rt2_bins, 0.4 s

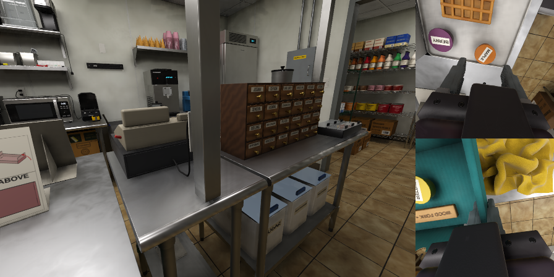R 361 -290 121, 20 1 -98, 0 -100 -1, 13. L 418 362 91, 0 0 -100, -100 0 0, 68. Base. Camera 1579 1060 382, -79 54 -28, 57 82 -3

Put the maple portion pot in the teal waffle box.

0 128 128 128 128 128 128 236 128 128 88 129 127 128 71 128 128 128
